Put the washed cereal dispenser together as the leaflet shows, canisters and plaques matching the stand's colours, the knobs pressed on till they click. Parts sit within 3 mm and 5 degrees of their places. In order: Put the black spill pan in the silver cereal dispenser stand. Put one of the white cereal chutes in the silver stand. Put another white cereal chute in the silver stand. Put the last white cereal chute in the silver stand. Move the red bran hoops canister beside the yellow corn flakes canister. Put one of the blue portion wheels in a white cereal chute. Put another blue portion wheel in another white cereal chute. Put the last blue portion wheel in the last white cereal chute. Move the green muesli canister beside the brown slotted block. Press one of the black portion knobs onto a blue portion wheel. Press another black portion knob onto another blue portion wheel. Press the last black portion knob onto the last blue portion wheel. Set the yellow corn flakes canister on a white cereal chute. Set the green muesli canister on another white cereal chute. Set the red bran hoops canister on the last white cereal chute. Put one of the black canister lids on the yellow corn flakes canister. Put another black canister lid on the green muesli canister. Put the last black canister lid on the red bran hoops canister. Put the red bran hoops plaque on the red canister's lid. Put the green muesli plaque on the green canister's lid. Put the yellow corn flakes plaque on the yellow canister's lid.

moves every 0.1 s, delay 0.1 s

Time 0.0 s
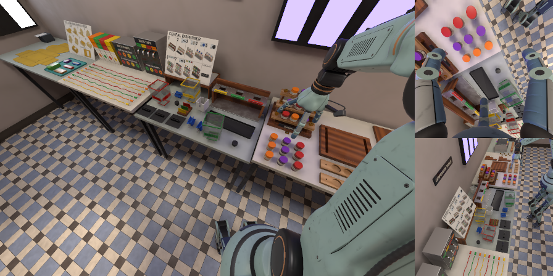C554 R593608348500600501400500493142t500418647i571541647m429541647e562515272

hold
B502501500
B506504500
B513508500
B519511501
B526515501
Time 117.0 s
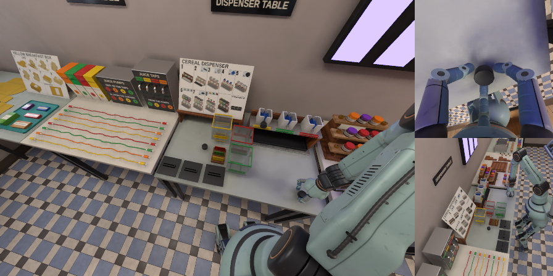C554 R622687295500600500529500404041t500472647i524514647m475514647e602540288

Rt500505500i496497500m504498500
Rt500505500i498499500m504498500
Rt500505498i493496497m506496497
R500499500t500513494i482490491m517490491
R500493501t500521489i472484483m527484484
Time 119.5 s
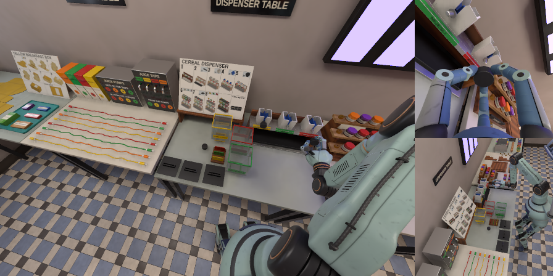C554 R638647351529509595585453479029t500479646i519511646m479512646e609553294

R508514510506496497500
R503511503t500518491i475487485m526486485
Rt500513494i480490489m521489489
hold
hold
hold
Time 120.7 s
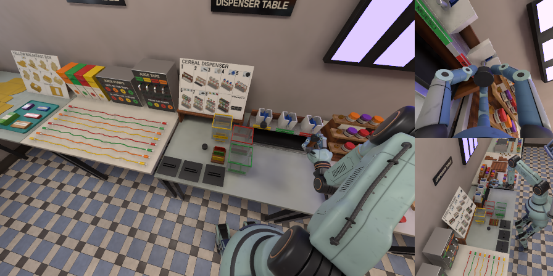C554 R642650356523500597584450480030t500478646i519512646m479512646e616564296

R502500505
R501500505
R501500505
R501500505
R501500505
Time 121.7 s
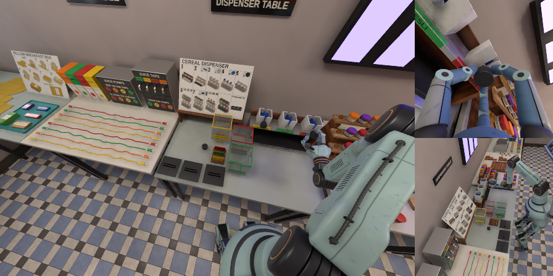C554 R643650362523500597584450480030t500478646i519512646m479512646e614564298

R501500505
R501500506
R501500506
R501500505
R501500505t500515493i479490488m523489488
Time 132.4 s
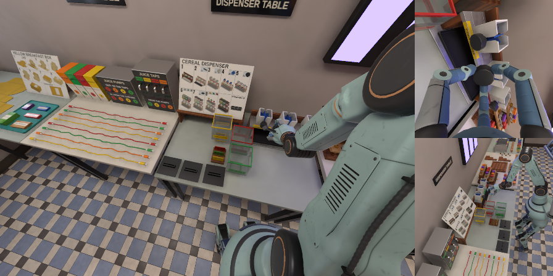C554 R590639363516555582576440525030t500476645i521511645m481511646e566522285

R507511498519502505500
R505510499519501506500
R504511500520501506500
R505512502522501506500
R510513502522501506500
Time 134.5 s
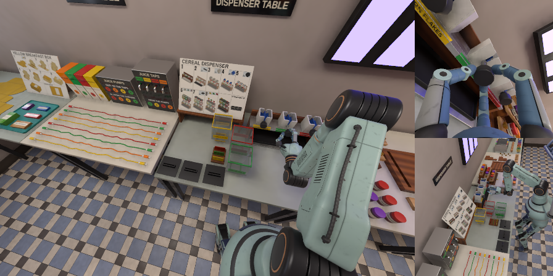C554 R611650365523500597584450480030t500476645i520512645m481510646e594564312

R501500505
R501500505
R501500506i474485484
R501500505
R501500505
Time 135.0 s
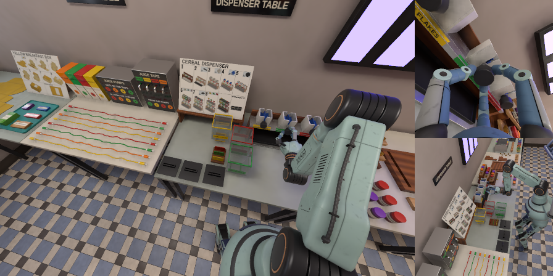C554 R611650368523500597584450480030t500476645i520512645m481510646e594564312

R501500505
R502500505
R502500505
R501500505
R501500505
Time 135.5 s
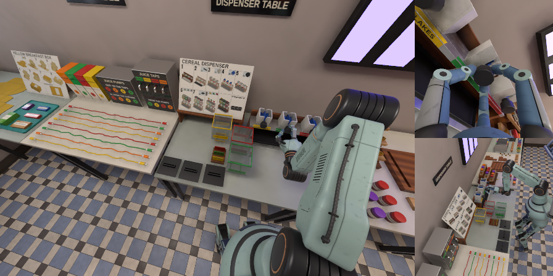C554 R612650370523500597584450480030t500476645i520512645m481510646e593564313

R501500505
R501500505
R502499505
R500500501
R500500500i475484484m527486484
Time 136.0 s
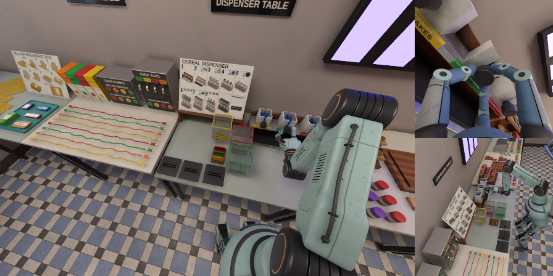C554 R612650372523500597584450480030t500476645i520512645m481511646e593563313

hold
hold
hold
hold
hold
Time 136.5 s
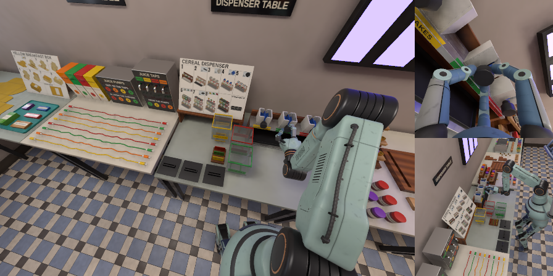C554 R612650372523500597584450480030t500476645i521510645m482512646e593563313

Rt500520490i474487485m525485485
Rt500510496i487494494m513492494
R500500500t500499500i500500501m500500501
Rt500498500i502501500m498501500
R500500500t500496500i503501500m496502500
Rt500495500i504503499m493504499
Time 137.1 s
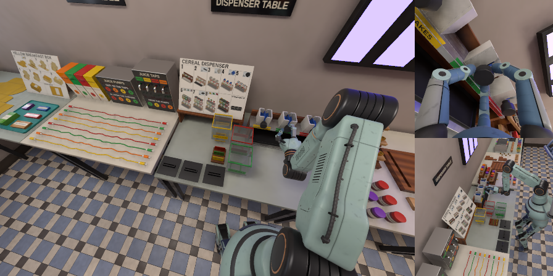C554 R612650372523500597584450480034t500474645i523511646m480513647e593563313

Rt500494501i504504500m492504500
R500500499i504504501
R498500493t500486501i513508501m486507501
R496499485t500475501i522513501m478512501
R493490483499500500500t500467500i530518500m471516500
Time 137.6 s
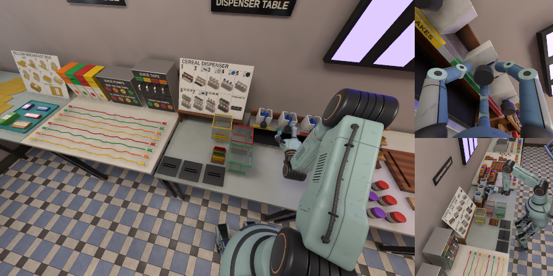C554 R612650370523500597584450480054t500465647i530517646m470518646e593563313

R490478488497499499500t500463499i533519499m468518499
R485475497491498497500t500477500i523514499m477513499
R481477505484497495500
R485482508480498493500t500495499
R494487507479499492500
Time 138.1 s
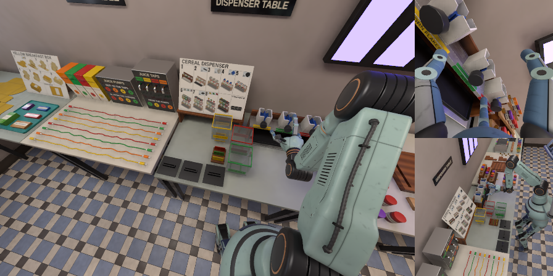C554 R605640366521513597582444490142t500421647i569540647m431540647e585546305

R498490507479499493500t500499499
R497491509479499494500
R494492511479498494500
R490493512480497495500
R487494513480496496500
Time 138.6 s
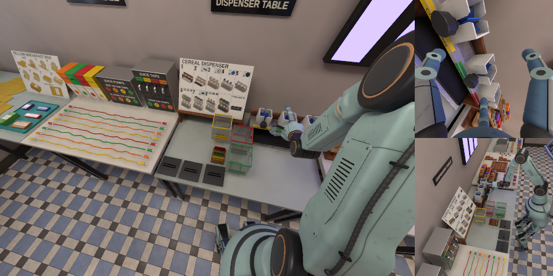C554 R602636371522546586574434516142t500419646i570541647m430540647e571526290

R482495514479495497500
R476495516479493497500
R471495516480492498500
R472496514484493499500
R479498510488495499500
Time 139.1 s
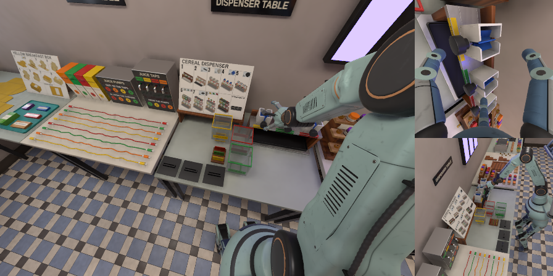C554 R591633379518573566566442548142t500419646i570541647m430540647e562521284

R481500508490495499500
R479499507491494500500
R474499508489493501500
R461499512485491500500
R448499515481487500500
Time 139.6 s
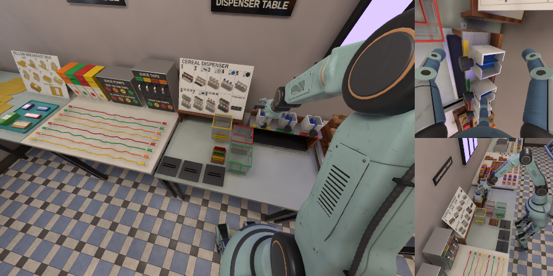C554 R578632383512585551559453566142t500419646i570541647m430540647e559522287

R440499514479485501500
R434501512478484501500
R434503508480483501500
R436507506482484501500
R441512505485486501500
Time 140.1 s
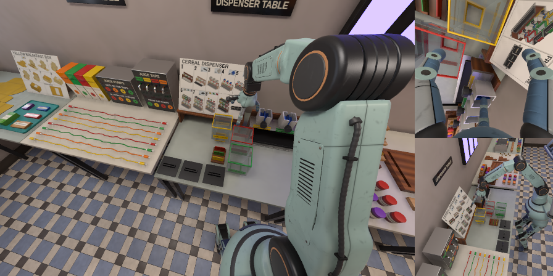C554 R545633389503598517536483592142t500419646i570541647m430540647e549533300

R452517504490489501500
R470518502495493501500
R487515501498497501500
R497508500
R500503500
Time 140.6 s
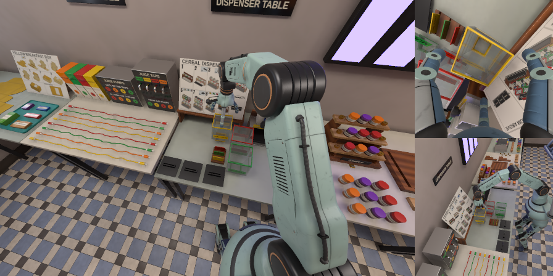C554 R523641390500600500519500598142t500419646i570541647m430540647e540546311

hold
hold
R501505500
R501510499500499500500
R501516499
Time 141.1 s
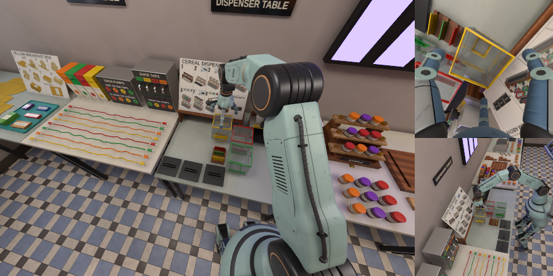C554 R523643390500600501519499598142t500419646i570541647m430540647e540546311

R500519500500499500500
R500517500
R500513500
R500507500
hold
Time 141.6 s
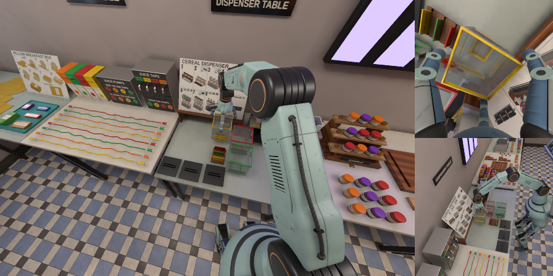C554 R523651390500600500518500598142t500419646i570541647m430540647e539550314

hold
Rt500506500i496497500m504498500
hold
Rt500505500i496498500m504498500
Rt500503501i496498500m504498500
Rt500503500i496498500m504498500
Ri496498500m504498500
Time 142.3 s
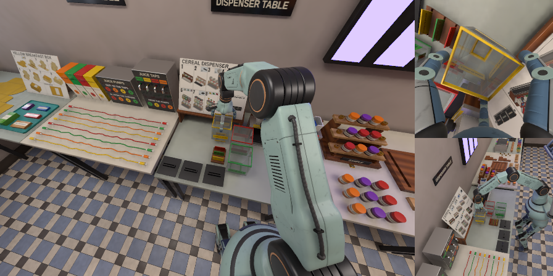C554 R523651390500600500518500598133t500426647i564537647m435537647e539550314

Rt500502500i496498500m503498500
Rt500503500i501500500m499500500
Rt500501500i500499500m501500500
Rt500503501i493496501m507496501
Rt500507502i487493502m513492502
Rt500512502i483491502m516490502
Rm516492502
Ri485492502
R500501500
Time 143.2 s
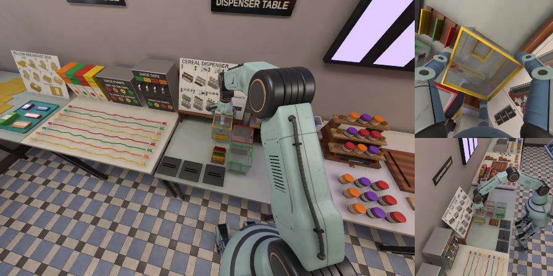C554 R523651390500600500518500598123t500431647i560534647m439534647e539550314

R500502500
Rt500509501m516491502
hold
R500503500
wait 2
R499495499
R500485499
R500470500
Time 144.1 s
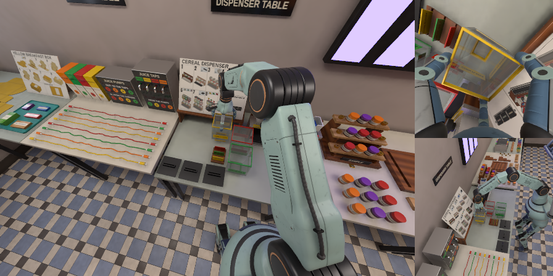C554 R523651390500600500518500598122t500431647i560534647m439534647e539550314

R500456501
R500445501
R500439500
R501438500
R505438501499502500500
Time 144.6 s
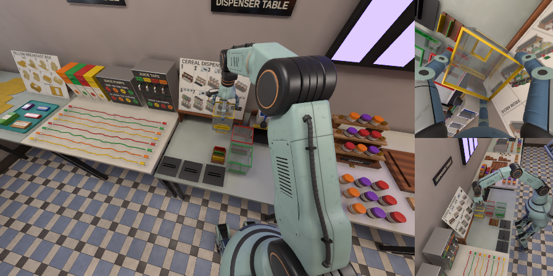C554 R523626390500600501518499598122t500431647i560534647m439534647e540541307

R516443502499509500500m517493502
R529450502500518500500
R539464503500529500500
R544478503499538500500
R546489503499541500500
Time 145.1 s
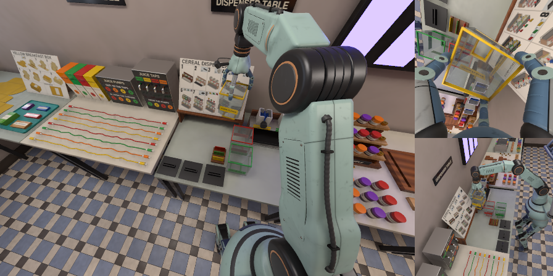C554 R535597391499600501544500590122t500431647i560533647m439535647e546537305

R548492503500541499500
R549492503500541499500
R549491503500542499500
R548492503500542499500
R547492503500540500500
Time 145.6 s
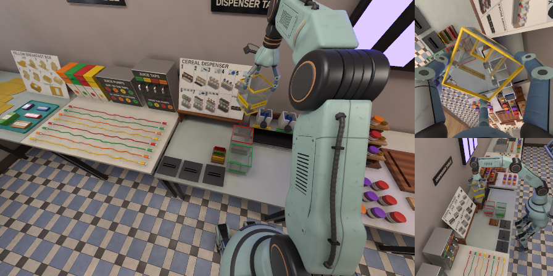C554 R561592393500600500595500532122t500431647i560533647m439535647e557539306

R545493503500533500500
R540493502500524499500
R531494502500514499500i484493502m516491502
R520496501500506500500
R510499500
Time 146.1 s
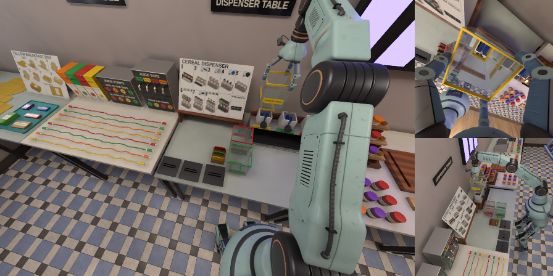C554 R584588394500600500598500478122t500431647i560533647m439534647e567546311

R503499500
hold
hold
R498503499500499500500
R497507499
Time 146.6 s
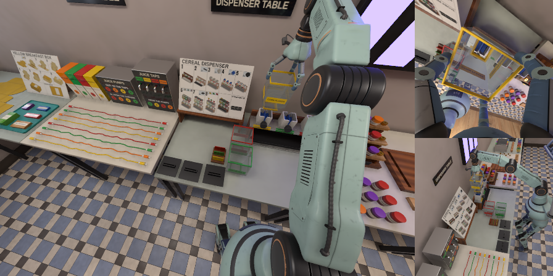C554 R587588394499600500597501477122t500431647i560533647m439534647e569548312

R497509499500499500500
R499510499
R500512499
R500514500
R500514500
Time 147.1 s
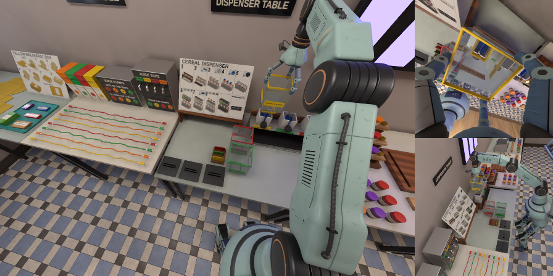C554 R586594394499600500598500478122t500431647i560533647m439534647e568545310

R500514500
R500512499
R500510499
R500506500
hold
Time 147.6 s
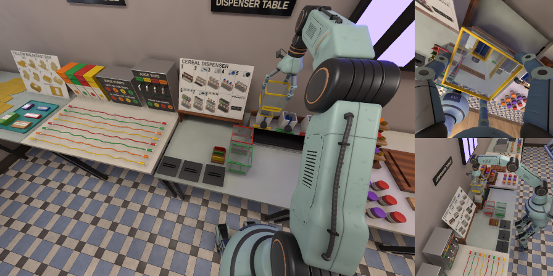C554 R586601394499600500598501478122t500431647i560533647m439534647e568544309

hold
R500500500t500504501i492497502m509496502
R500499500t500499500i500500501m500500501
Rt500498500i502501500m498501500
Rt500496500i503502500m497502500
Rt500489500i509505500m492505500
Ri508505500m492505500
R500499500t500494499m496503499
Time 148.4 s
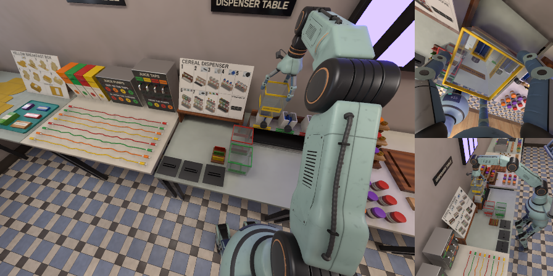C554 R586601394499600500598501478135t500425647i566537647m434537647e568544309

R500493500m500501500
R500484500
R499477495
R497474487500499500500
R494475475500496500500i500501499
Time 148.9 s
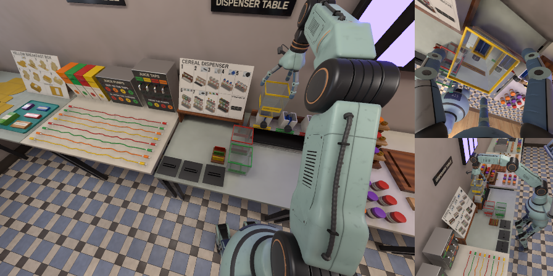C554 R585595393499600500598501478142t500419646i571540647m430540647e568543309

R491478465500493500500
R488484459500489500500
R485492457499485500500
R482503457499482500500
R480513459500480500500
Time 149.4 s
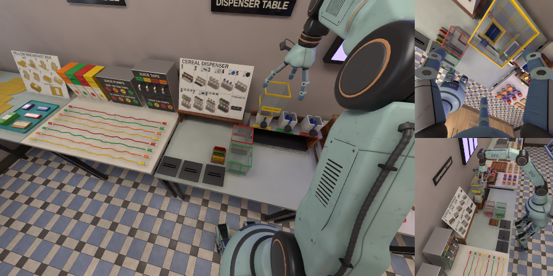C554 R580585374500600500600500495142t500419646i570541646m430540647e562524290

R478523460499478500500
R477531461499476501500
R475538460499474501500
R473540458500473500500
R472541457500472500500
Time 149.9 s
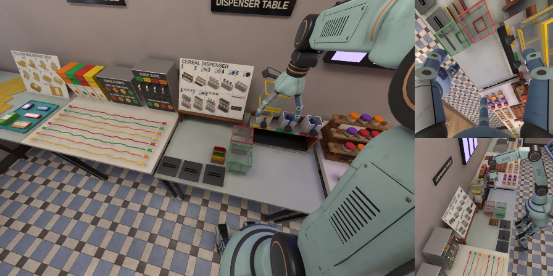C554 R568599352500600500593500538142t500419646i571541646m430540647e555514269

R472542456499471500500
R472544457499471501500
R473545459499473501500
R479547466499478500500
R485548475500485501500
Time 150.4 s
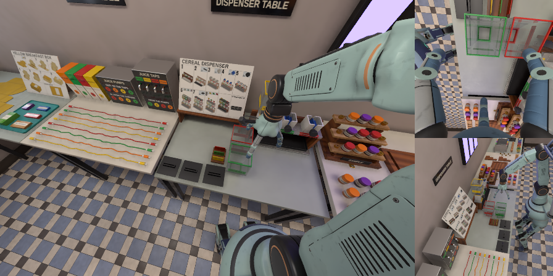C554 R552623329500600500559500580142t500419646i571541646m430540647e552510258

R491539485500492501500
R496526494500497500500
R499514499500499500500
R500505500
hold
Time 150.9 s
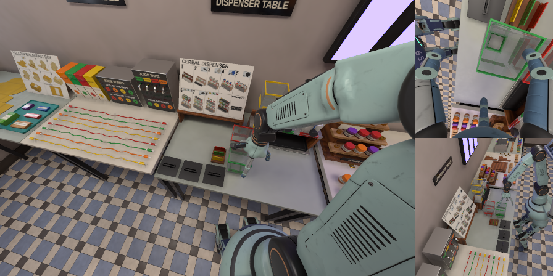C554 R548642321500600500546500589142t500419646i571541646m430540647e551512266

hold
hold
B503497508
B510490524
B518482541
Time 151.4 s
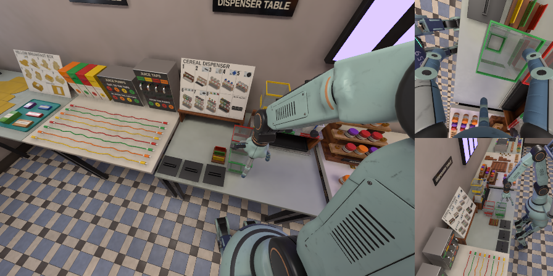C554 R548641322501600500546499589142t500419646i571541646m430540647e552512266

B524477553
B526475558
B525476556
B521480547
B514487531
